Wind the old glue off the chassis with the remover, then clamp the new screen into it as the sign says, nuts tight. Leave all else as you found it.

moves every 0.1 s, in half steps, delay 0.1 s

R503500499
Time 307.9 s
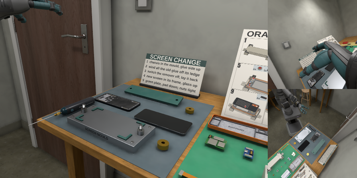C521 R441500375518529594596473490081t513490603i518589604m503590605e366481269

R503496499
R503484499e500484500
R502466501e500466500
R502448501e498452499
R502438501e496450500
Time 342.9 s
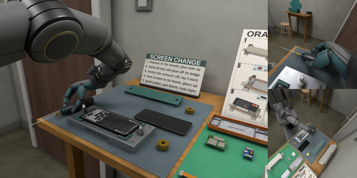C521 R449569388466582454420500560021t512523604i520556605m506556605e466505326

R503478497
R503466499t502510498i499494499m500493498
R512452497503500497500m500494498
R525440493509500495500
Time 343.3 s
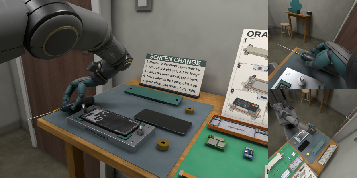C521 R450566388466582454420500560021t513521604i520555605m505555605e466503325

R547426488518498488500t501513496i500494498m500493497
R567418481528498481500t501515496i500493498
R584410477534498477500t501517495i499492498m499492497
R589408475536498476500
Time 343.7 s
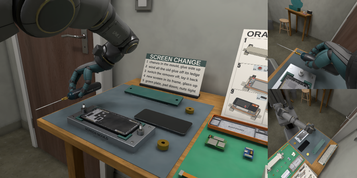C521 R458554386473589464420500559021t512521604i520555605m506555605e467495320

R589408475536498476500
R589412475537496475500
R589430475537496475500
R592452474537498475500
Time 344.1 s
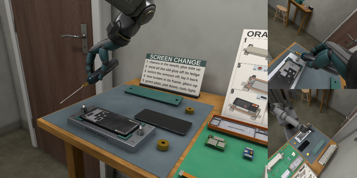C521 R474538382488598485418499558021t512522604i520555605m505555605e468483309

R592480474536498476500
R592498474536498476500
R591508476537498475500
R589512475537498475500
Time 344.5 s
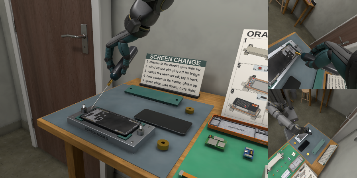C521 R491535379503600507418499557021t512522604i520555605m505555605e469479300

R584512477534498476500
R574512480528498480500
R554512486522498485500
R537514490516500489500
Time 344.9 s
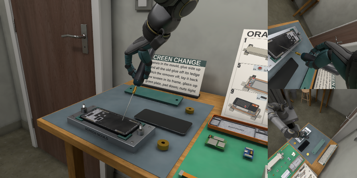C521 R505537375517595526417500555021t512522604i520555605m505555605e472479292

R519510495
hold
R504504506
R506508511
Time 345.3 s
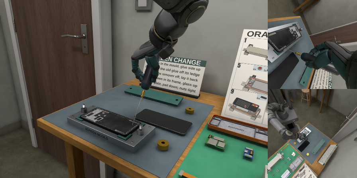C521 R509539375520593531417500555021t512522604i520555605m505555605e473480289

R509512515
R511512516
R512514514
R510514513
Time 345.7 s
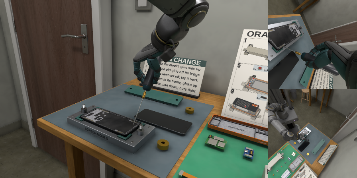C521 R510541377520593530417500555021t512522604i520555605m505555606e475482291

R510514513
R506512511
R506506507
hold
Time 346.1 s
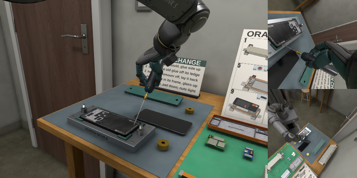C521 R512543379520593530417500555021t512522604i520555605m505556606e476485294

hold
hold
hold
hold
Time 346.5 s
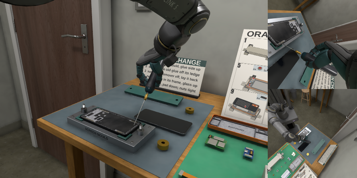C521 R512544380520593530417500555021t512522604i520555605m505556606e476486294

hold
R500500500
hold
hold
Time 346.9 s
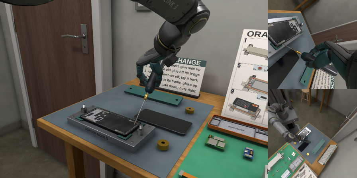C521 R512543380520593530417500555021t512522604i520555605m505556606e476486294

R504498502
R507498503
R509498504
R509498504
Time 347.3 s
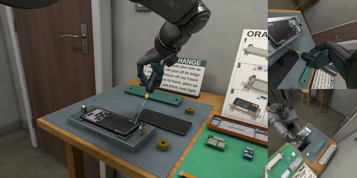C521 R513544380520593530417500555021t512522604i520555605m505556606e476486295

R511498505
R511498505
R508498506
R505498504
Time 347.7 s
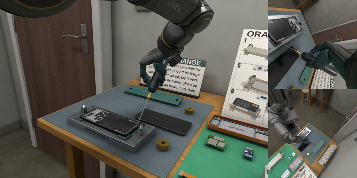C521 R514543381520593530417500555021t512522604i520555605m505556606e477488297

R505498504
R505500504
R504500506t501516496i499492497m500491496
R504498506
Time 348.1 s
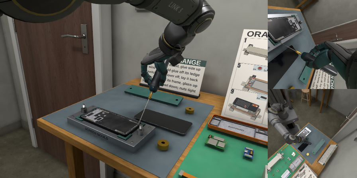C521 R515544382520593530417500555021t512522604i520555605m505556606e477489298

R503498503
hold
hold
hold
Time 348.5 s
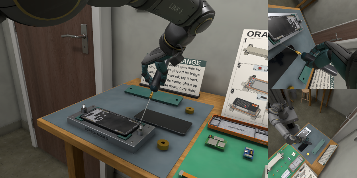C521 R516544383520593530417500555021t511521604i519554605m505555605e477490299

R500498500
hold
R497498501
R496498500
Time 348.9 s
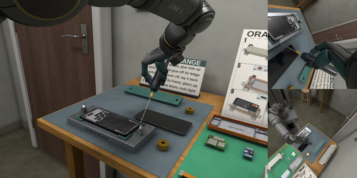C521 R516543383520593530417500555021t511521604i519554605m505555605e477490299

R495498502
R497498503
R497498503
R497498503
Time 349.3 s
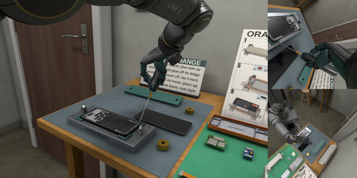C521 R515543383520593530417500555021t511521604i519554605m505555605e477490299

R496498500
R495498502
hold
R497500503
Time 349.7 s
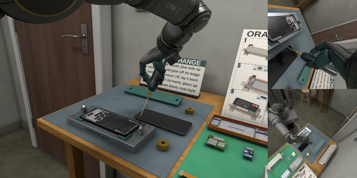C521 R514543384520593530417500555021t511521604i519554605m505555605e477489299

R495500502
Rt503517495
R496498500503500499500
R497498501
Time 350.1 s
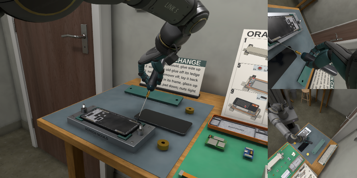C521 R513544384520593530417500555021t511521604i519554605m505555605e477489299

R497498503
R495498502
R495498502
R496498500
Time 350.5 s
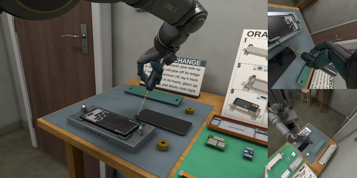C521 R513544385521593531417500555021t512521604i519555605m505555605e477489299

R497498503
R497498503
R497498503
R496500500
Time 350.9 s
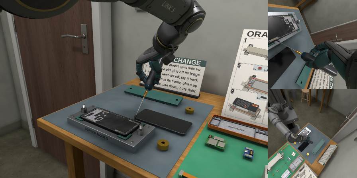C521 R512543385521593531417500555021t512521604i519555605m505555605e476488299

R496500500
R496498500
R497498503
R497498503
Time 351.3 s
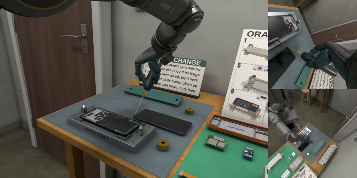C521 R511544386521593531417500555021t512521604i519555605m505555605e476488299

R497498503
R497498501
R497498501
hold
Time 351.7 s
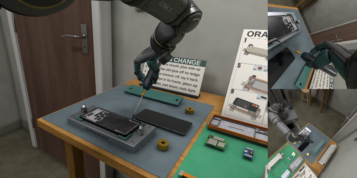C521 R510543386521593531417500555021t512521604i519555605m505555605e476488299

hold
hold
hold
hold
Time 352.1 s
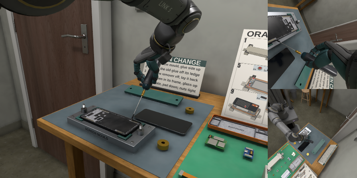C521 R510543386521593531417500555021t512521604i519555605m505555605e476488299

hold
R498498499
R496498500
hold
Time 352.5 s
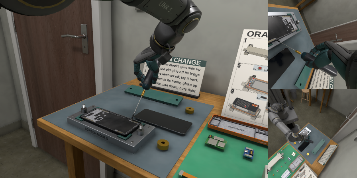C521 R510543386521593531417500555021t512521604i519555605m505555605e476488299

R495498502
hold
R495500502
hold
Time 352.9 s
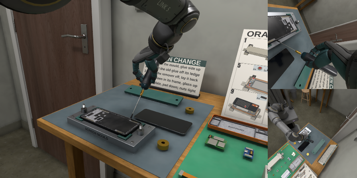C521 R509543387521593531417500555021t512521604i519555605m505555605e476487299

R495500502
hold
R495498502
R497498503
